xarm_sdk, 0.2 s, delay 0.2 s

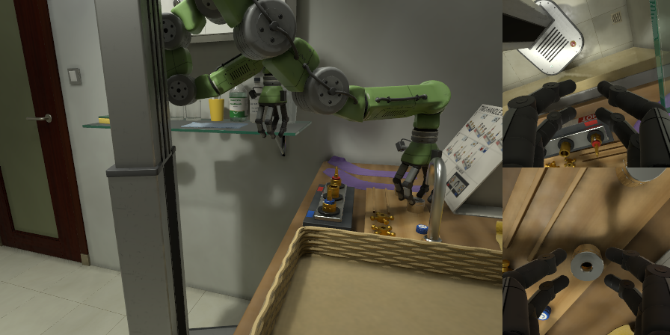R 593 -81 49, -1 0 -100, 98 21 -1, 44, tips 18 -30 147, 18 30 147, -18 30 147, -18 -30 146. L 244 170 190, 0 0 -100, 70 71 0, 24, tips 18 20 147, 18 -20 147, -18 -20 147, -18 20 147. Base. Camera 92 -827 345, 8 96 -26, 100 -8 -1
right.set_servo_cartesian([593.3, -81.2, 48.7, -179.5, 0.1, 102.1])
right.set_gripper_position(295)
right.move_thumb(18.2, -29.7, 146.9)
right.move_index(18.4, 30.1, 146.8)
right.move_middle(-18.4, 30.1, 146.7)
right.move_ring(-18.4, -29.9, 146.5)
left.set_servo_cartesian([243.6, 170.0, 190.4, 179.9, -0.1, 135.2])
left.set_gripper_position(159)
left.move_thumb(18.4, 19.9, 146.5)
left.move_index(18.4, -19.7, 146.9)
left.move_middle(-18.4, -19.7, 146.9)
left.move_ring(-18.4, 19.7, 146.9)
base.move(0.0, 0.0, 0.0)

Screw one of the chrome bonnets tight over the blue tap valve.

right.set_servo_cartesian([593.8, -81.3, 35.3, -179.7, 0.1, 102.1])
right.set_gripper_position(299)
right.move_thumb(18.2, -30.0, 146.8)
right.move_index(18.4, 29.4, 146.5)
right.move_middle(-18.4, 30.2, 146.7)
right.move_ring(-18.4, -30.0, 146.4)
left.set_servo_cartesian([244.1, 170.1, 190.3, 180.0, -0.1, 135.2])
left.set_gripper_position(162)
left.move_thumb(18.4, 20.3, 147.1)
left.move_index(18.4, -20.0, 147.0)
left.move_middle(-18.4, -20.0, 147.0)
left.move_ring(-18.4, 20.1, 147.0)
base.move(-0.2, 0.0, 0.0)
